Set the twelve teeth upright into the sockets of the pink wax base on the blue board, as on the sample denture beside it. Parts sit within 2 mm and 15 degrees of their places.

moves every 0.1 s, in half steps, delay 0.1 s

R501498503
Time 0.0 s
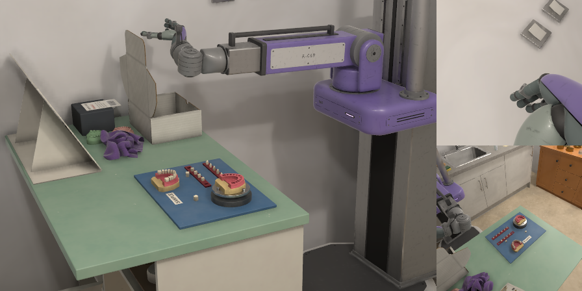C522 R451620799417485553555489583093t515490622i521603619m504605623r487605619l472601598e501636760

B500501500
B500505499
B500511497
B501517496
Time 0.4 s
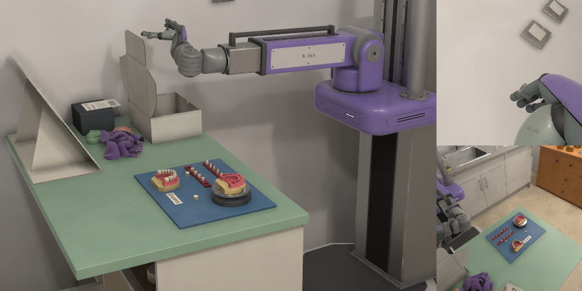C522 R452620798417485553555489583093t515490622i521603619m504605623r487605619l472601598e501636759

B501523495
B501528493
B501532492
B502537491
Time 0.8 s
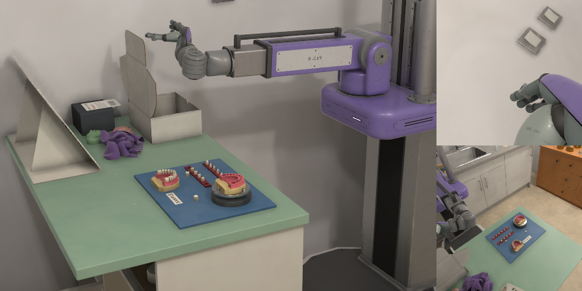C522 R456620791418485555556489582093t515490622i521603619m504605623r487605619l472601598e504636753

B502542490
B502547489
B502551488
B502555487
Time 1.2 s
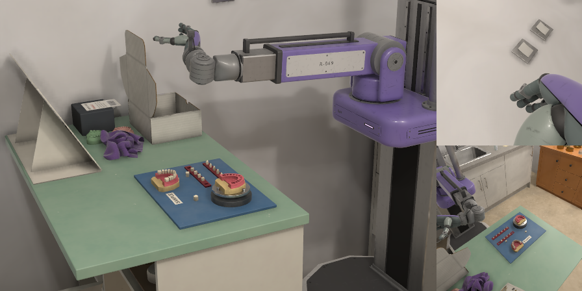C522 R464620779419485557559489580093t515490622i521603619m504605623r487605619l472601598e510636740

B502559486
B503562485
B503564485
R500500500 B503566485
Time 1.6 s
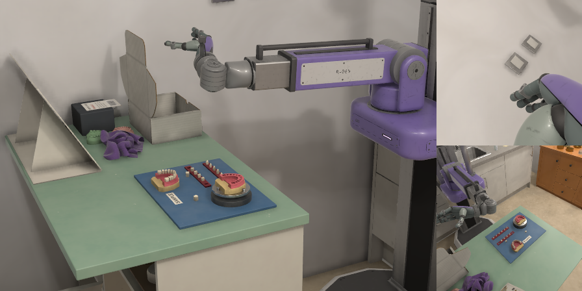C522 R475620760422485561563488577093t515490622i521603619m504605623r487605619l472601598e520636717

B503570484
B503571483
B504573482
B504573482
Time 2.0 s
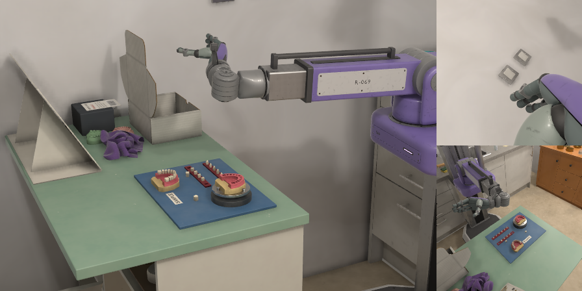C522 R484620741425484564566489574093t515490622i521603619m504605623r487605619l472601598e526636699

B503573483
B503573483
B504573483
B504572483
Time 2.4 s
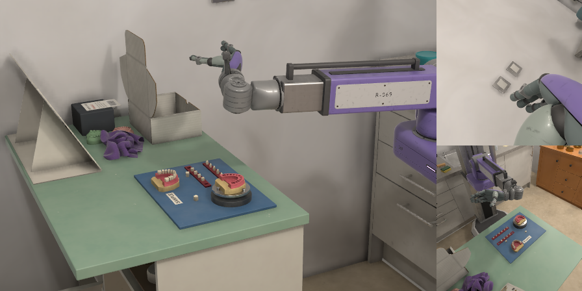C522 R495620716429484569570488570093t515490622i521603619m504605623r487605619l472601598e535636669

B503572483
B503570483
B503567484
B503565484
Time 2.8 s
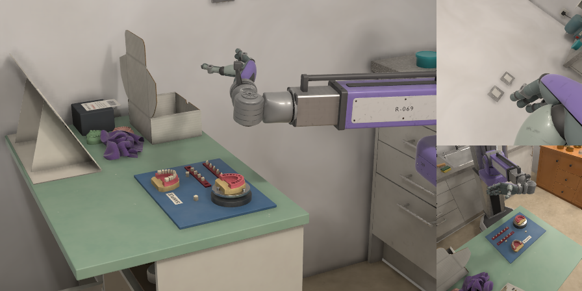C522 R502620697432484572574489567093t515490622i521603619m504605623r487605619l472601598e539636651

B503562485
B503559486
B502555487
B502552488
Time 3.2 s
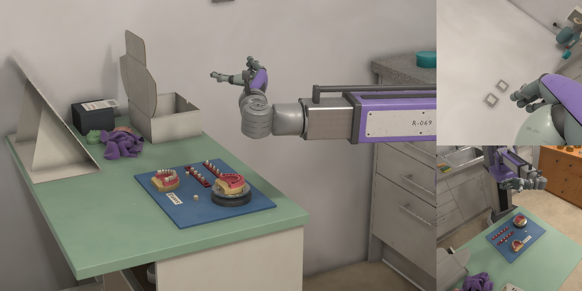C522 R508620678436484575576488563093t515490622i521603619m504605623r487605619l472601598e543636630

B502548489
B502543490
B502538491
B501533492
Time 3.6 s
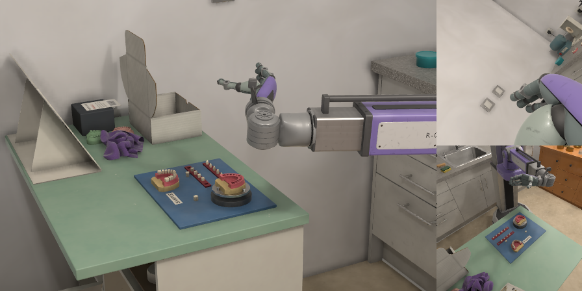C522 R512620663438484577579488561093t515490622i521603619m504605623r487605619l472601598e546636613

B501529493
B501523494
B501517496
B500512497
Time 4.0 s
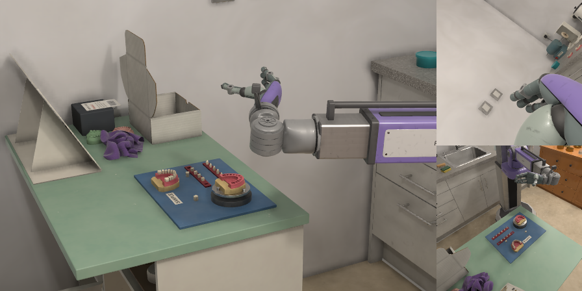C522 R514620654440484578580488559093t515490622i521603619m504605623r487605619l472601598e547636602

B500507498
hold
hold
hold
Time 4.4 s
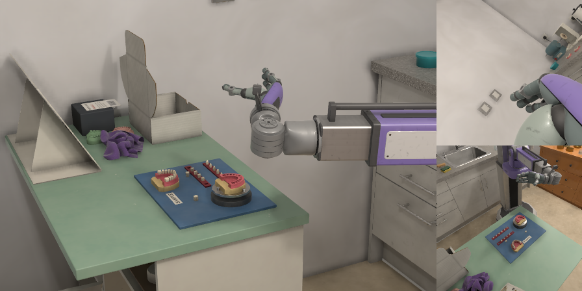C522 R514620653440485578580488559093t515490622i521603619m504605623r487605619l472601598e547636600

Ri499500500m500496501r500499500
Ri497500500m500479500r500485503l500495503
Ri496500500m501449487r500456498l502473507
Ri495500500m502442471r503435474l506447497
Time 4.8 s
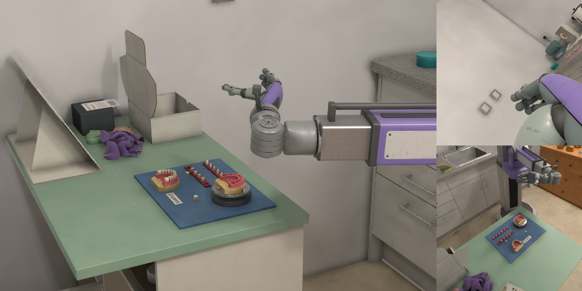C522 R514620653440485578580488559088t515490622i519603619m504581623r487588622l472593602e547636600

Rm502457470r504445459l509441476
Rr503471466l507460470
Rm501494491r502491479l504484477
Rm500496493r500497493l502496491
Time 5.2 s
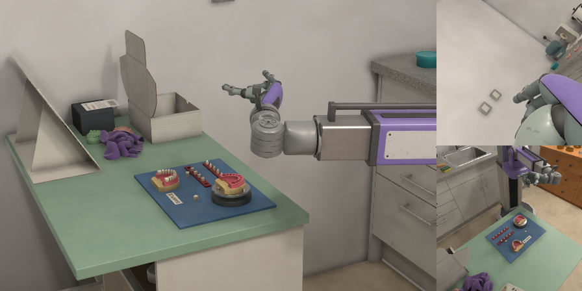C522 R514620653440485578580489559066t515490622i515603619m506539593r491533583l480535578e547636600

R501498503t500501500i500499500m500498494r500499495l502498493
R501490515505496498500t500505500i500496501l502498495
R498480529511492493500t500508500i500493502r500500498
R498470544518488489500t500510500i500491503
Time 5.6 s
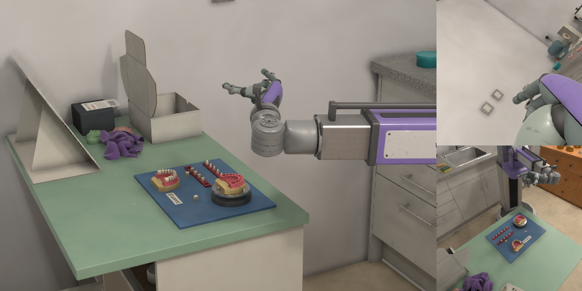C522 R514619656438483576578485560059t515495622i515599620m506537587r491532578l481532571e549636603

R495462551524486487500t500511500
R493460551527484484500t500511500i500494501
R491462545527482482500t500511500i500493501
R489466538527482478500t500509500i500492501
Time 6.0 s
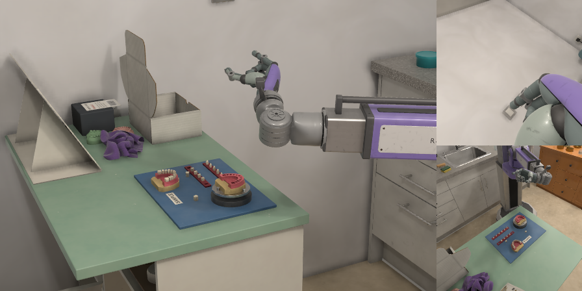C522 R512611665428478566569466564041t515508622i515590622m506537587r491531578l481532571e554636615

R488470530527482478500t500507500i500492501
R484476522526482475500t500505500i500491501
R481482517526482475500t500504500i500490501
R480488510524482474500t500504500i500489500
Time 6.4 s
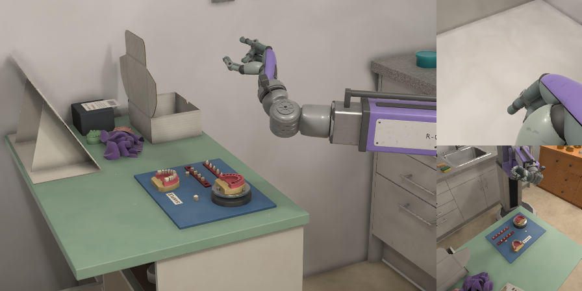C522 R508606670417481552553443563028t515515622i516579623m506537587r491531578l481532571e560636625

R479494505524482472500t500505500i500491500
R478500503522484472500t500506500
R477506500522484472500t500507500i500494500
R475512498521484471500t500507500i500493500
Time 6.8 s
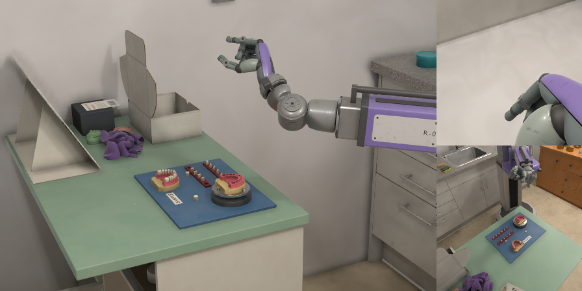C522 R503606670410489541536427558018t515521622i516571623m506537587r491531578l481532571e563636630

R474518495519486469500t500508500
R475524493517486468500t500504500
R473528493518486466500
R475534493516486465500t500504498i500495499m500499499r500499498l501500499
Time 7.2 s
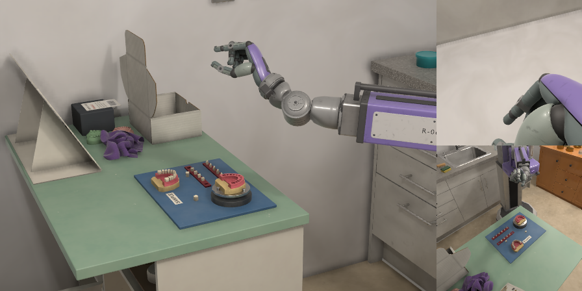C522 R496612668405507530509413548008t515528622i516565623m506537587r491531578l481532571e567636636

R475538491516486467500t500501500i499500500m500499500r500500499l501500500
R477542492514488467500t500502500i500501500
R479546493514490465500r500500501
R481548493512490464500
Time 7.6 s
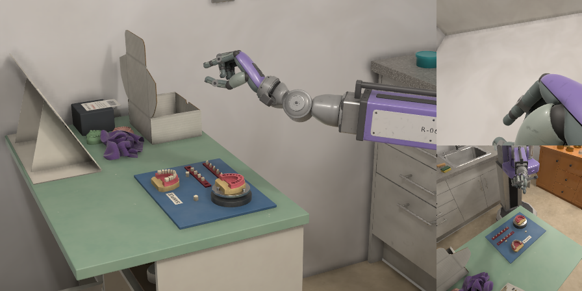C522 R491621667407527524484409538005t515530622i516564622m506536587r491531578l481532571e568636639

R483552494512490464500
R484554497511490463500
R486558497511492462500
R490558499509494461500
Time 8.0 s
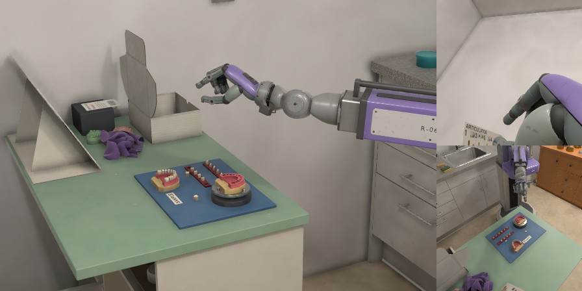C522 R488632666414545522462413530005t515531622i516564622m506536587r491531579l481532571e567636641

R492558499509494463500
R495560502509496461500m500501500
R497560503509498461500
R500558506509500461500
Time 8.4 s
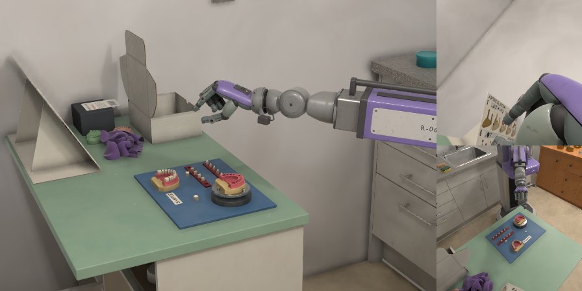C522 R487645666428565523439424522005t515531622i516564622m506536587r491531579l481532571e565635643

R502558507509500461500
R506556508509502463500
R507554509507504462500
R509552510507504462500
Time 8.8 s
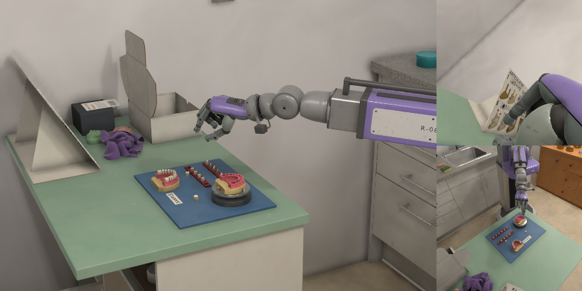C522 R488658667448580528421442519005t515531622i516565622m506537587r491531579l481532571e562635644

R509550511509506461500
R512544513511508462500
R512540513511510463500
R515534512510512465500
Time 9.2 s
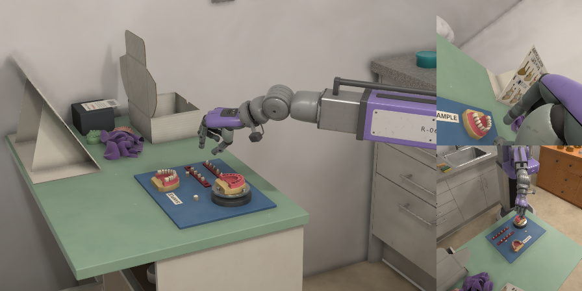C522 R491669670472589536409464520005t515531622i516565622m506537587r491531579l481532571e556635643

R515528512511514463500
R514522513512516464500
R513518511514516467500
R514512509514518471500
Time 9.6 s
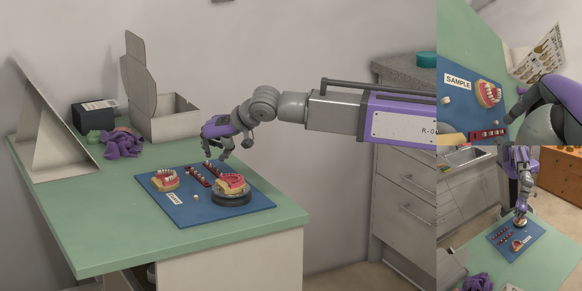C522 R495675673499589545405485527005t515531622i516565622m506537587r491531579l482532571e548634640

R513506506514518473500
R508500503512514479500
R506496502510512484500
hold
